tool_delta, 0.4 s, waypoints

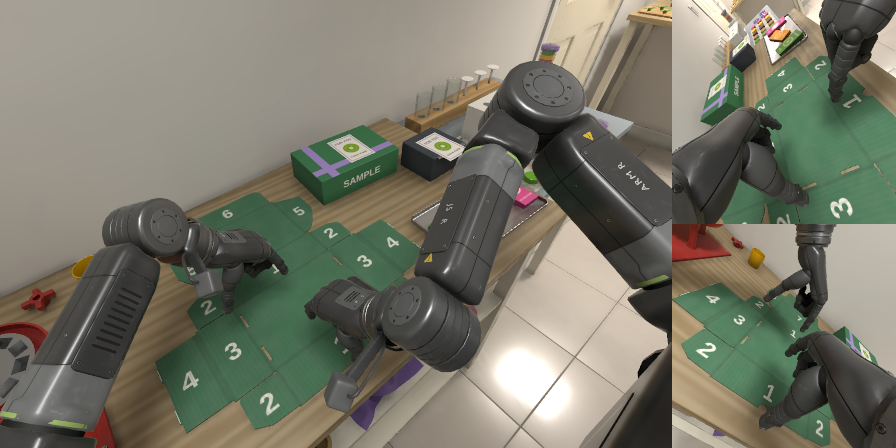R -23 487 259, -9 99 10, -69 -14 71, 64, tips 15 -9 124, 15 97 125, 6 43 75, -10 40 66, -21 39 59. L -153 486 350, -2 100 -2, -73 -3 -68, 68, tips 15 10 124, 15 -103 124, 6 -43 74, -10 -40 66, -21 -39 60. Base. Camera 585, -3 70 71, 100 4 0

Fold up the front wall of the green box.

R500492563500500500472t500520490i501483485m500501500r500500499l500500500 L499500574501500500498t500498500i500501500m500500500r499501500l500500500 B500500500
